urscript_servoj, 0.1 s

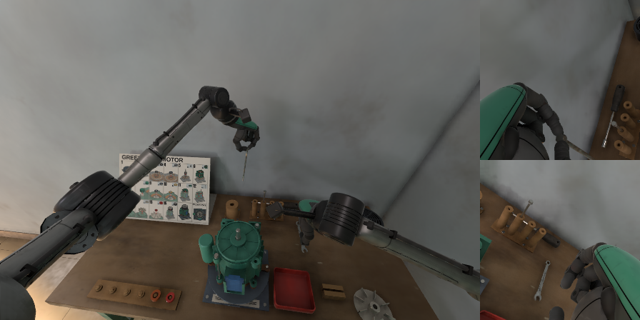R joints 43 50 -59 133 27 -93 71, 398 -124 263, 0 -1 -100, 100 -9 0, 12, tips 17 28 106, 17 66 108, 6 43 74, -10 40 66, -21 39 60. L joints 68 16 -43 70 56 -78 -8, 617 43 377, 1 0 -100, -72 69 -1, 2, tips 18 -34 106, 19 -56 108, 6 -45 63, -10 -43 56, -22 -41 51. Torso joints 376. Base. Camera 98 10 692, 82 9 -57, 11 -99 0
servoj([0.7583, 0.8682, -1.0289, 2.3241, 0.4673, -1.6218, 1.2477]) # right
rq_move(223) # right
set_thumb([0.017, 0.028, 0.106]) # right
set_index([0.017, 0.066, 0.108]) # right
set_middle([0.006, 0.043, 0.074]) # right
set_ring([-0.010, 0.040, 0.066]) # right
set_little([-0.021, 0.039, 0.060]) # right
servoj([1.1806, 0.2810, -0.7453, 1.2248, 0.9834, -1.3654, -0.1431]) # left
rq_move(251) # left
set_thumb([0.018, -0.034, 0.106]) # left
set_index([0.019, -0.056, 0.108]) # left
set_middle([0.006, -0.045, 0.063]) # left
set_ring([-0.010, -0.043, 0.056]) # left
set_little([-0.022, -0.041, 0.051]) # left
set_torso([0.376])
set_base([0.000, 0.000, 0.0000])

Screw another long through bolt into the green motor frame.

rq_move(222) # right
set_thumb([0.016, 0.028, 0.106]) # right
servoj([1.2118, 0.2941, -0.7079, 1.2062, 1.1033, -1.4361, -0.3216]) # left
rq_move(254) # left
set_thumb([0.018, -0.039, 0.103]) # left
set_index([0.020, -0.050, 0.105]) # left
set_middle([0.006, -0.045, 0.064]) # left
set_ring([-0.011, -0.043, 0.056]) # left
set_little([-0.021, -0.041, 0.051]) # left
set_base([0.000, 0.000, 0.0003])
